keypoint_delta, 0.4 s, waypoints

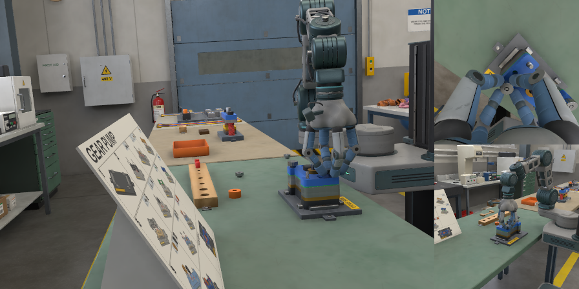R 250 226 969, 1 100 0, -6 0 100, 22, tips 0 -20 157, 20 0 157, 0 21 158, -21 0 158. Base. Camera 1177, -1 16 99, 100 6 0

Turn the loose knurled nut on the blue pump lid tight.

R501500500498499485497500514t500492500i508500500m500507499r493500499 B500500500
